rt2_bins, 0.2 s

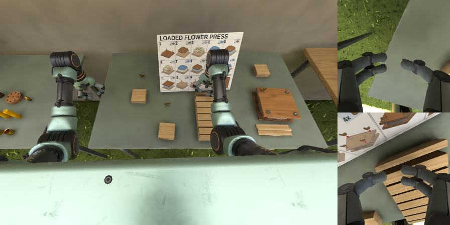R 543 -212 60, 0 1 -100, -37 -93 0, 24, tips 0 -21 130, 12 21 130, -12 20 131. L 536 372 74, 0 0 -100, 35 -94 -1, 24, tips 0 21 130, 12 -20 131, -12 -20 131. Base. Camera 121 -10 682, 44 -1 -90, -3 -100 -1

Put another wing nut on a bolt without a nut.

0 128 128 128 128 128 128 205 128 128 128 128 128 128 128 128 128 128 128 128 129 128 128 207 128 128 128 128 128 128 128 128 128 116 154 137
